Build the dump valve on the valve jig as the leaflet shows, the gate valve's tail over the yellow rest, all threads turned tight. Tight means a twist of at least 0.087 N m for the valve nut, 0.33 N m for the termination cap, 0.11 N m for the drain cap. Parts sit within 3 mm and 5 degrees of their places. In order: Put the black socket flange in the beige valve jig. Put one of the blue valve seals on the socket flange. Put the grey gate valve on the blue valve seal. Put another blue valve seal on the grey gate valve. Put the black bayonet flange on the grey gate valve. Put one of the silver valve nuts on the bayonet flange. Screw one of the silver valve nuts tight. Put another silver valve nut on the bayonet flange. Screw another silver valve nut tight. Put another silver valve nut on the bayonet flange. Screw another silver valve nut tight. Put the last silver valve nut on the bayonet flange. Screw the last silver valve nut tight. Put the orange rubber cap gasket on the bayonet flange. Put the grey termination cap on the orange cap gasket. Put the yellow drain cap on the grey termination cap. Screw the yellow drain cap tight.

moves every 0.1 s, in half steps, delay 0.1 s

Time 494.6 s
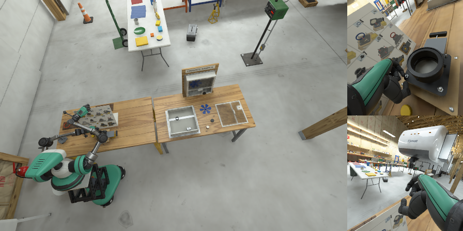C563 R254832448506572569568447550013t517527606i517567608m507544574r490540566l478539559e284877381 L241920414516598493443503418005t517467606i518437609m506457575r490460566l479461560e137873371

L516500485i500503498
L514500489
L513500502i501503498
L512500513
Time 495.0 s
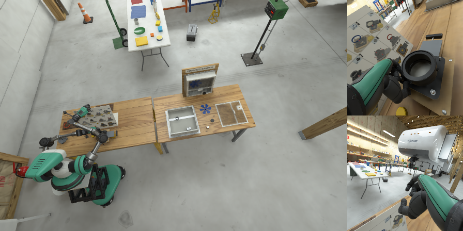C563 R254832448506572569569447549013t517527606i517567608m507544574r490540566l478539559e284877381 L245920412516598493443503418004t517468606i518439607m506457574r490460566l479461560e141873371

L514500514i500500501
L511500517
L502498514
L493500510
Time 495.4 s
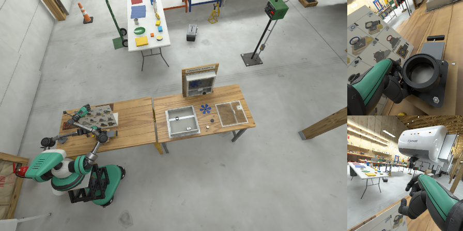C563 R254832448506572569569447550013t517527606i517567608m507544574r490540566l478539559e284877381 L247920415516598493443503418004t517468606i518439608m506457574r490460566l479461560e143874371

L486500508
L484502510t499499500
L484502512
L483502514t496500501e487494498
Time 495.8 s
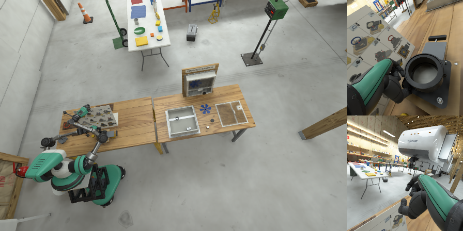C563 R254832447506572569569447549013t517527606i517567608m507544574r490540566l478539559e284877381 L246920416516598493442503418004t521467606i518439608m506457574r490460566l479461560e143874371

L478502515t494500500
L476504515t493500500
L473504509
L470504501t491501500
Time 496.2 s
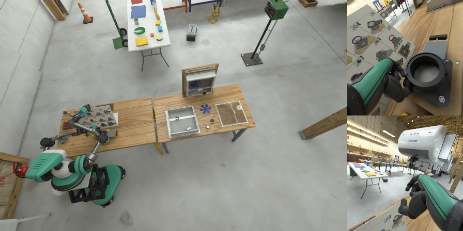C563 R255832447506572569569447549013t517527606i517567608m507544574r490540566l478539559e284877381 L244920416516598493442503418003t525466607i518439608m506457574r490460566l479461560e141873371

L469502496t490502500
L479500490t491500499
L498498486t499500500
L509498486t502500500
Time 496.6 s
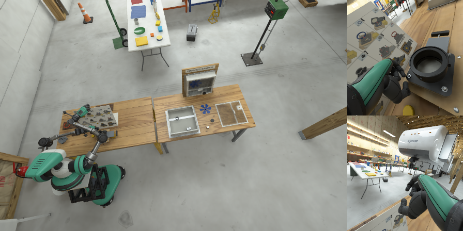C563 R253832448506572569568447550013t517527606i517567608m507544574r490540566l478539559e283877382 L239920416516598493443503418004t515468607i518439608m506457574r490460566l479461560e136873371

L514500489
L514500492
hold
hold
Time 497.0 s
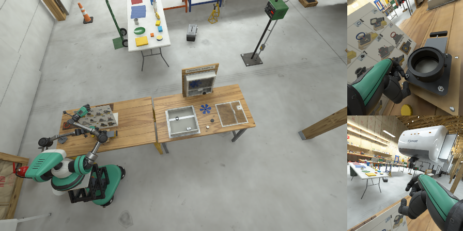C563 R254832448506572569568447550013t517527606i517567608m507544574r490540566l478539559e284877381 L240920414516598493443503418005t517468607i518439608m506457575r490460566l479461560e137873371

L510500490i500500499
hold
Li500501499
hold
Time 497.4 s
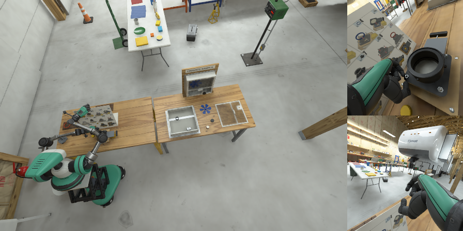C563 R254832448506572569568447550013t517527606i517567608m507544574r490540566l478539559e284877381 L241920414516598493443503418005t517468607i518438608m506457575r490460566l479461560e138873371

L512498489
L516498485
L513502488i500503500
L513502488i501503499
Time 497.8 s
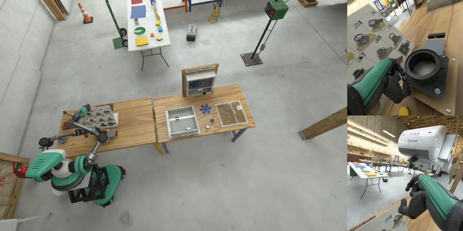C563 R255832448506572569569447549013t517527606i517567608m507544574r490540566l478539559e284877381 L243920413516598493443503418006t517468607i518437608m506457575r490460566l479461560e139872371

L511502495i501504499
L514498506i500501500
L514500514
L512500516i499499500
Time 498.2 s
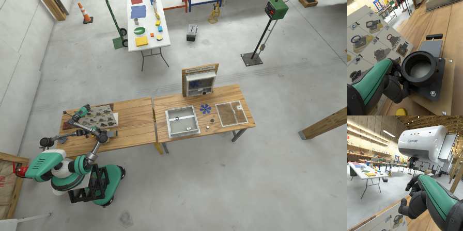C563 R254832448506572569569447549013t517527606i517567608m507544574r490540566l478539559e284877381 L245920412516598493443503418004t517468607i518440608m506457575r490460566l479461560e141873371

L507500516i500499500
L498498513
L491498508
L486500508
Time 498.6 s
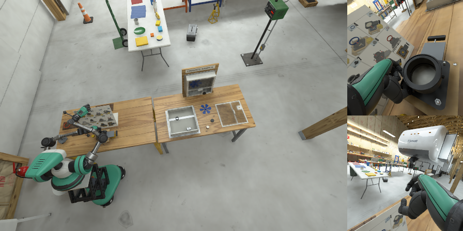C563 R254832448506572569569447550013t517527606i517567608m507544574r490540566l478539559e284877381 L247920415516598493442503418004t518468607i518439608m506457575r490460566l479461560e144874371

L487502507
hold
Lt496500500
Lt495500500
hold
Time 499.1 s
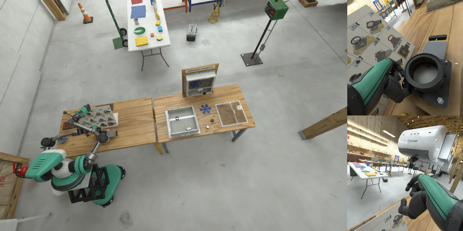C563 R255832447506572569569447549013t517527606i517567608m507544574r490540566l478539559e284877381 L246920416516598493442503418003t521467607i518439608m506457575r490460566l479461560e142874371

L490502507t494501500
L486502511t493501500
L481502515
L476502518t492501499
L471502513t490501499
L467502506e476492498
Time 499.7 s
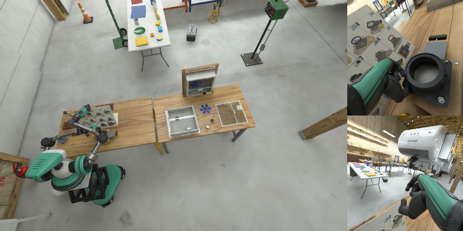C563 R255832447506572569569447549013t517527606i517567608m507544574r490540566l478539559e284877381 L245920416516598493442503418003t523467607i518439608m506457575r490460566l479461560e142874371

L466500499
L466500496t486504499
L483500488t495501499
L502500487t504500500
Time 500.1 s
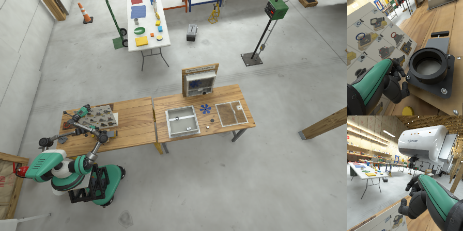C563 R254832448506572569568447550013t517527606i517567608m507544574r490540566l478539559e284877381 L240920416516599493443503418004t512467606i518439608m506457575r490460566l479461560e137873371

L513498488
L516498490t505499501
L514500489
L516500485
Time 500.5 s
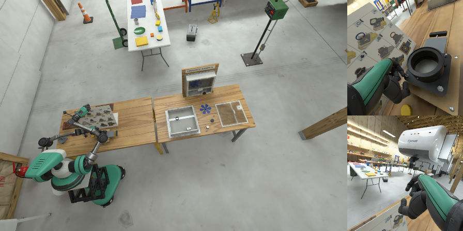C563 R254832448506572569569447550013t517527606i517567608m507544574r490540566l478539559e284877381 L240920414516599493443503418005t516467606i518438608m506457575r490460566l479461560e137873371

L519500482
L526500481i500502499
L520502489
L514500503i500504499
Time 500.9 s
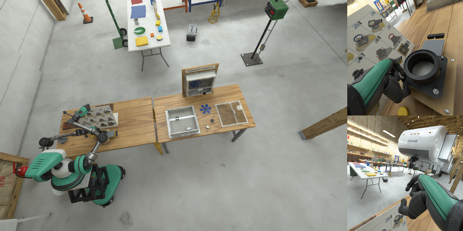C563 R255832448506572569569447549013t517527606i517567608m507544574r490540566l478539559e284877381 L244920412516598493443503418004t517467607i518438608m506457575r490460566l479461560e140873371

L511500514i500501500
L511500517
L508500517i500499500
L500498511
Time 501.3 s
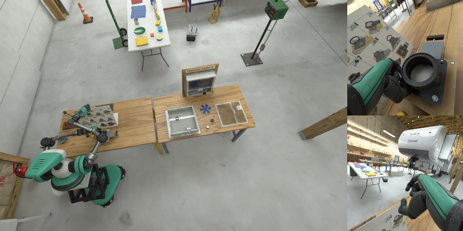C563 R254832448506572569569447550013t517527606i517567608m507544574r490540566l478539559e284877381 L246920415516598493443503418003t517467607i518439608m506457574r490460566l479461560e144874371

L491498508
L486500508
L484502510
L484502512t497501500
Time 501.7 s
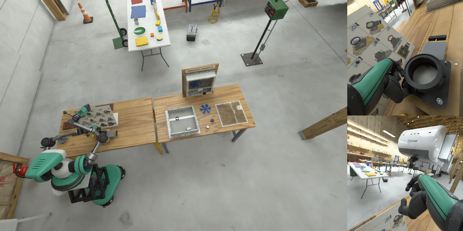C563 R254832447506572569569447549013t517527606i517567608m507544574r490540566l478539559e284877381 L246920416516598493442503418004t520467607i518439608m506457575r490460566l479461560e143874371

L481502515
L478502515t494501499
L474502511t493501499
L470500503t492502499e476492498
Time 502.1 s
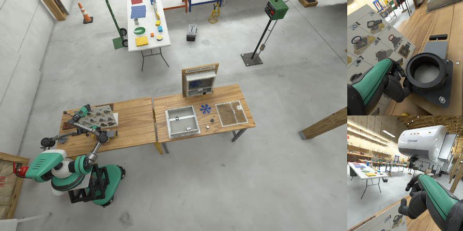C563 R255832447506572569569447549013t517527606i517567608m507544574r490540566l478539559e284877381 L245920416516598493442503418003t525466607i518439608m506457575r490460566l479461560e141874371

L468500498t490503500
L469500494t488504500
L486500486t495500500
L503498486t501499500
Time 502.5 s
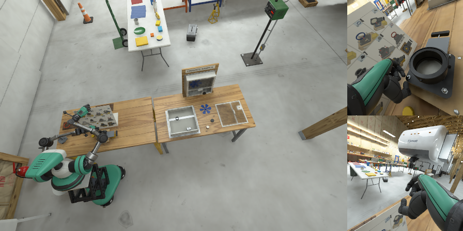C563 R254832448506572569568447550013t517527606i517567608m507544574r490540566l478539559e283877382 L240920416516598493443503418005t516468606i518439608m506457575r490460566l479461560e137873371

L514498489
L516498490
L513500490i500501500
L516500485t501500500
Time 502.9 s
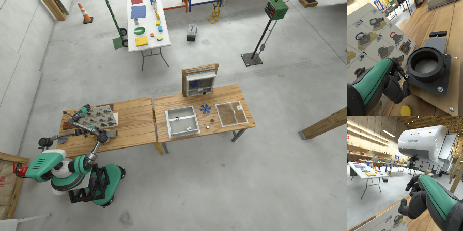C563 R254832448506572569569447550013t517527606i517567608m507544574r490540566l478539559e284877382 L241920414516599493443503418005t517468606i518437608m506457575r490460566l479461560e138873371

L519500482i500502500
L522500482
L517502492
L513500505
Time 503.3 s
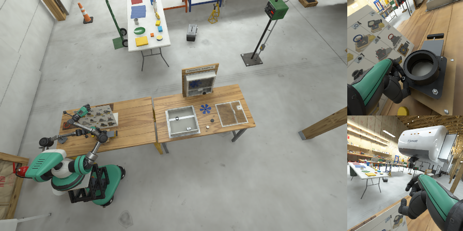C563 R255832448506572569569447549013t517527606i517567608m507544574r490540566l478539559e284877381 L244920411516598493443503418005t518468606i518438608m506457574r490460566l479461560e140873371

L511500514
L512500516
L508498517
L500498511
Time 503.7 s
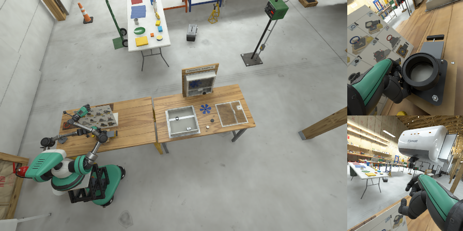C563 R254832448506572569569447550013t517527606i517567608m507544574r490540566l478539559e284877381 L246920414516598493443503418004t518468606i518439608m506457574r490460566l479461560e143873371

L491500508
L486500508
L484502510t498499500
L484502512
